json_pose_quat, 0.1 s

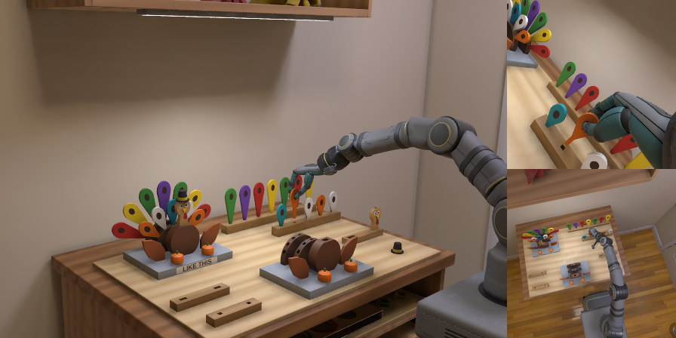R 720 -15 999, 21 17 -96, 94 24 25, 0, tips 14 39 102, 18 53 107, 4 49 106. Base. Camera -438 1145 1464, 74 -63 -23, -65 -76 2
{"arm": {"position": [0.720, -0.015, 0.999], "rotation": [0.032, 0.603, 0.786, 0.133], "gripper": 0.000, "thumb": [0.014, 0.039, 0.102], "index": [0.018, 0.053, 0.107], "middle": [0.004, 0.049, 0.106]}, "base": [0.000, 0.000, 0.000]}

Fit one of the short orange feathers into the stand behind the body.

{"arm": {"position": [0.692, 0.001, 1.053], "rotation": [0.063, 0.600, 0.792, 0.092], "thumb": [0.015, 0.053, 0.096], "index": [0.017, 0.046, 0.105], "middle": [0.004, 0.041, 0.103]}}
